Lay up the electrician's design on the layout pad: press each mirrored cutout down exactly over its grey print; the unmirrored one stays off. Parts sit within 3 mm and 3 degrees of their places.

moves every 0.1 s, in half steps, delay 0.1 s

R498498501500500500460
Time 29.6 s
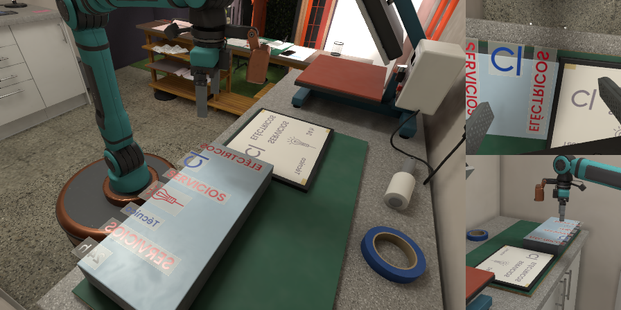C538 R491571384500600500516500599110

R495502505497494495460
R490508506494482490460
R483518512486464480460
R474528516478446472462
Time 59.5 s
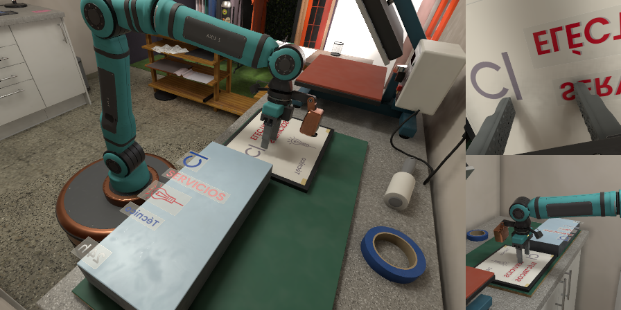C538 R532611402492599486548517586062

R486458480
hold
R496490499
R498494501
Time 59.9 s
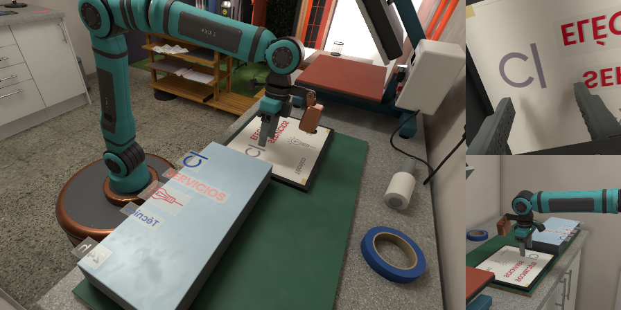C538 R531606399491598485548517586062

hold
hold
hold
R484478496500486500460
R465456492500472500460
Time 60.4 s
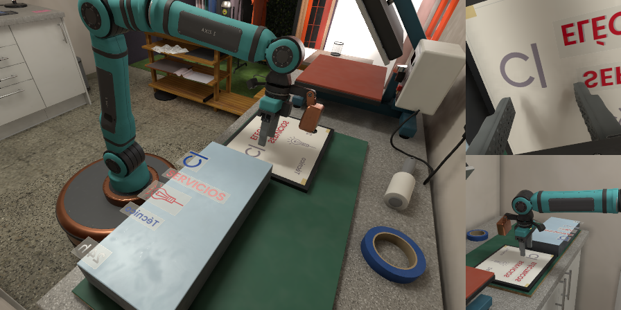C538 R531606399491598485548518586062

R435426487498450500460
R411410483494432501500
R392414479487418501500
R383432474481412502500
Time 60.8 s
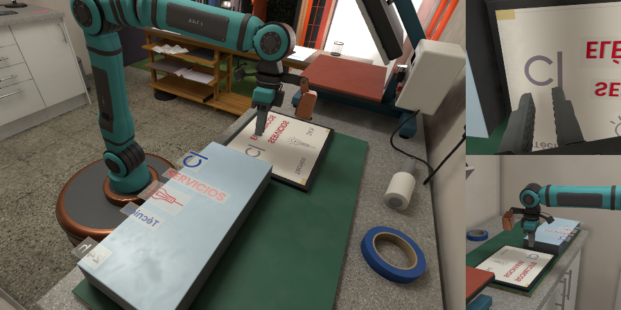C538 R521595397496598481521519596019

R379458473476410498500
R377478473470410495500
R375490475469410491500
R376496475468410488500
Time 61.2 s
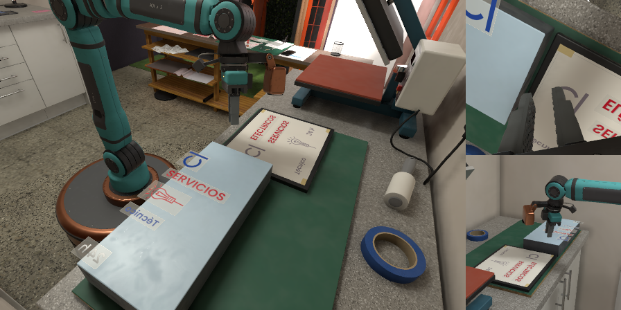C538 R501588392510595470473532591019

R383500474467416482500
R389502476468422478500
R401506477468434472500
R413512477469446468500
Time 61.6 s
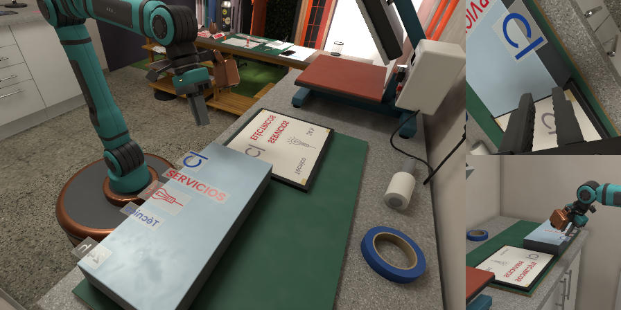C538 R482589388536587465440550563019

R427516479469454466500
R453526474474466471500
R484534474482478479500
R504532476
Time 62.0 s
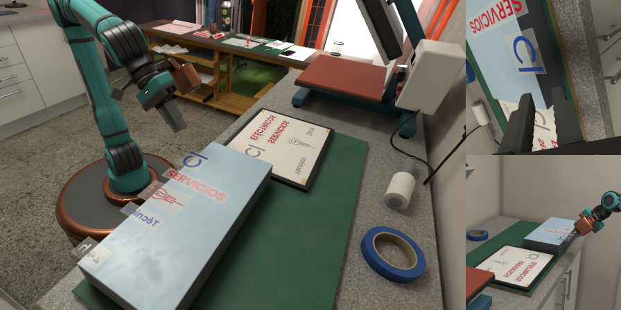C538 R472592384559572465438569538019

R508522485
hold
hold
hold
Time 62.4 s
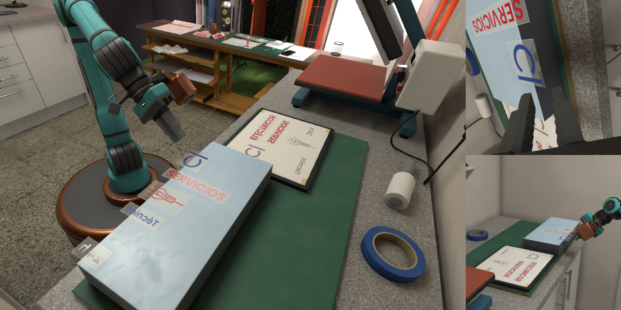C538 R473596382563570465439572534019

R505506495496500493500
R514512491491500486500
R522520487488500481500
R525522483489500479500
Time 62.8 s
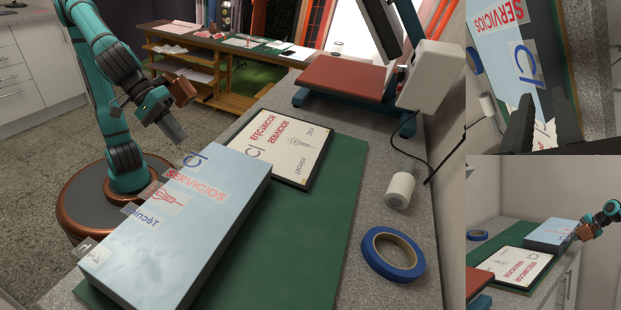C538 R475598381567565463444576531019

R526524484
R525522483
R522516487
R517508490
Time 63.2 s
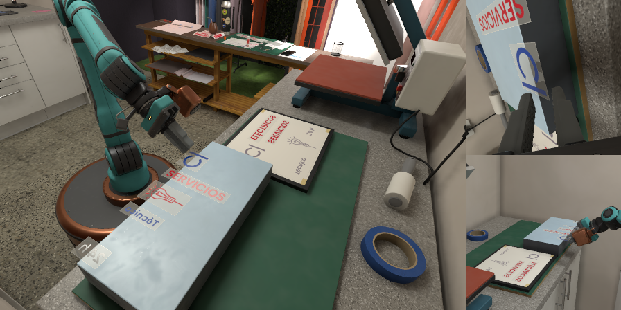C538 R479602378570559461448581529019

R512498495
R505488497
hold
hold
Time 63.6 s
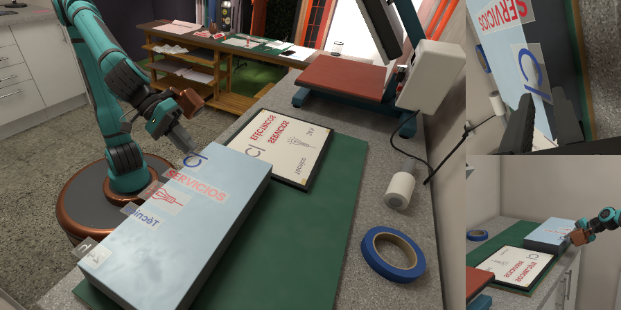C538 R481601377570559461449581529019

hold
hold
hold
hold
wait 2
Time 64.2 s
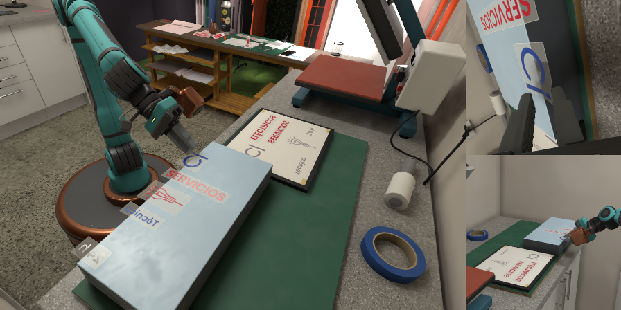C538 R481601377570559461449581529019

hold
R496498499500500500481
hold
R498498500
hold
R498496500505500495500
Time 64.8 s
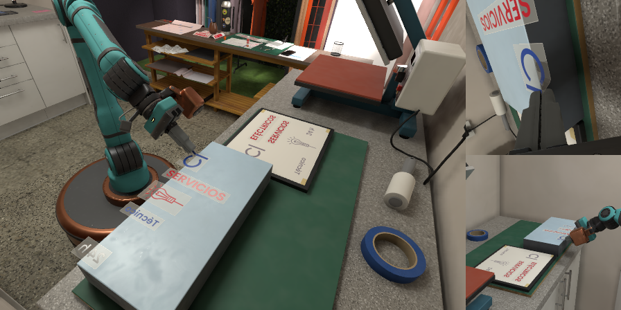C538 R481601377570559461448581529000

R498496500517500488500
R499492498529500482500
R499490498534500479500
R499484496528500484500
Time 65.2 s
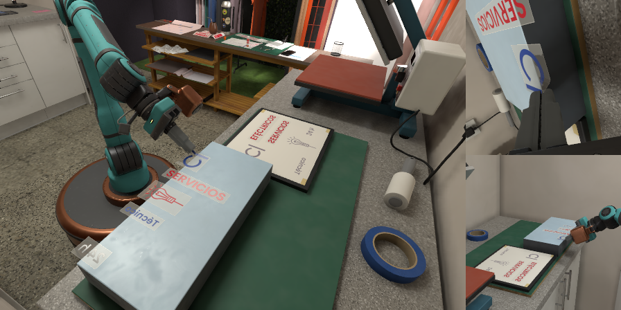C538 R481600377574558467453580537000

R501478496518500494500
R505468495508500510500
R512458495501500529500
R516446493501498548500
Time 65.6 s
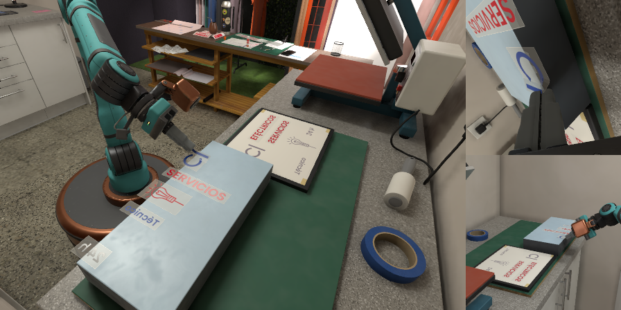C538 R481597376575561474454576546000

R521444491504496561500
R521438489509494568500
R525436489512492571500
R547444503515492565500
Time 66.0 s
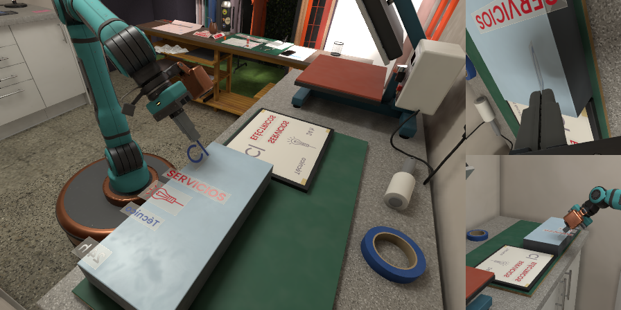C538 R485589375551583478431555546000

R582458526516494555500
R614476547513496540500
R635492563512498527500
R642508570510498519500
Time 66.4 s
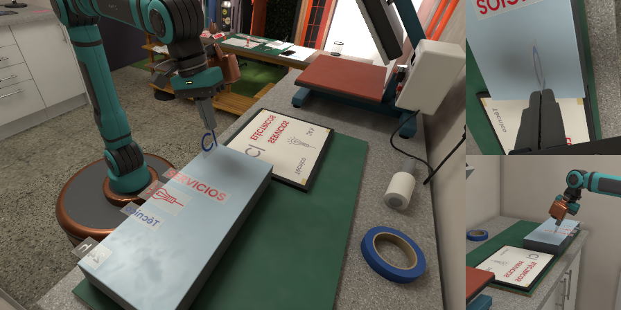C538 R498582379525596486416528547000

R641522572509498514500
R634540569506498510500
R621558561504500507500
R599566550
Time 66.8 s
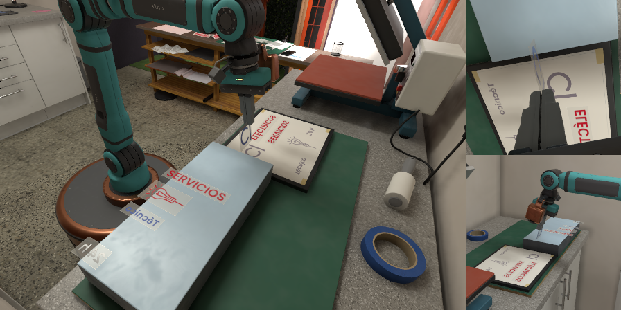C538 R521587390516598490414519548000

R573562538
R545546525
hold
hold
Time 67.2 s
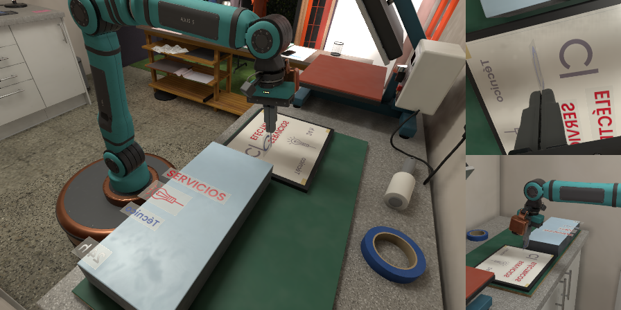C538 R533596395515598491414517548000

hold
hold
R490508508
R480518514
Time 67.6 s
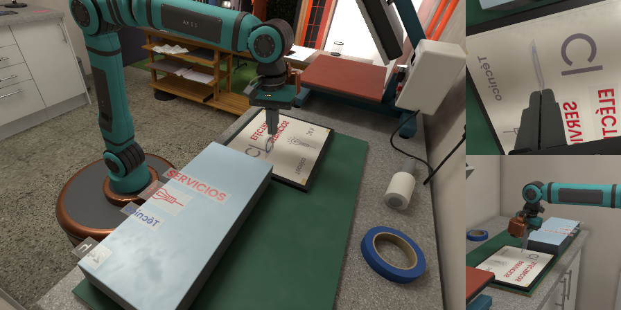C538 R533597396515598491414518548000

R471526520
R466530523
R464530522
R464530522
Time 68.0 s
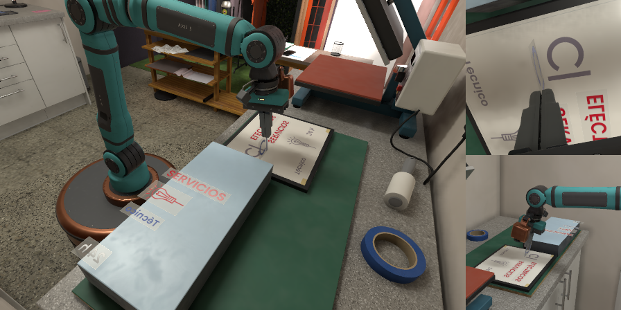C538 R529602399515598491414518548000

R467528519
R471528518
R476524515
R481520510
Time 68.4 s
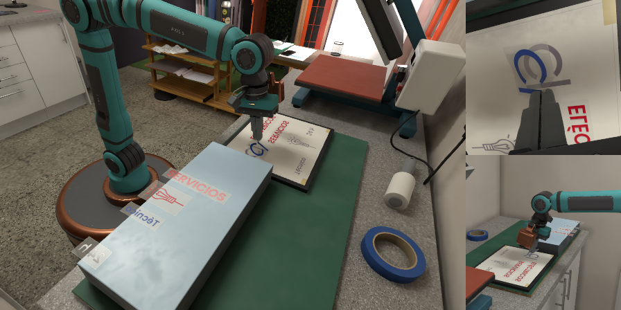C538 R524607402515598491414518548000

R486518507
R490518506
R493516504
R495514503
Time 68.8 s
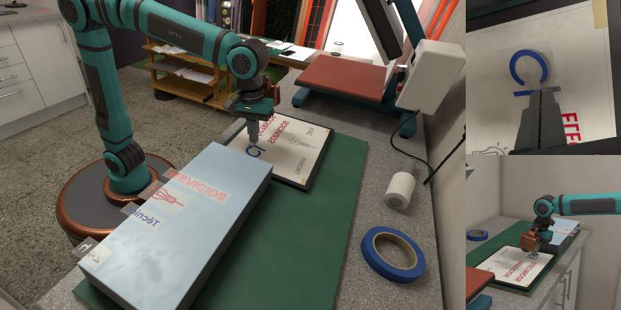C538 R522611403515598491414518548000

hold
R498504501
R498504501
hold
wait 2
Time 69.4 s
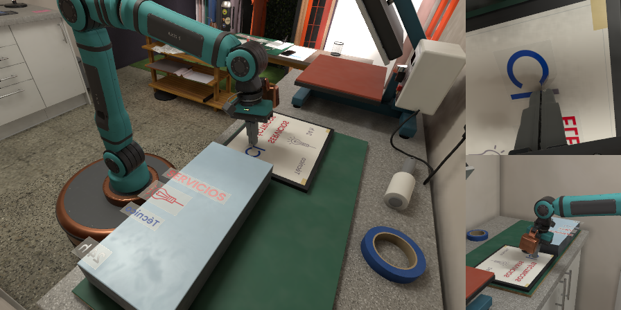C538 R522611403516598491414518548000

hold
R498504501502500500540
R498502501502500500540
R498502501502500500540
R498496501500500500523
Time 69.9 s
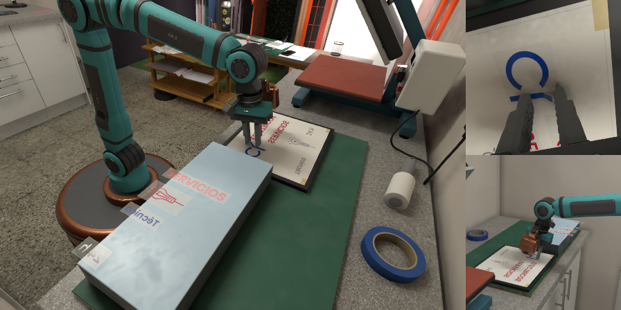C538 R522612403516598492414518548041

hold
hold
R500494498
R504486491
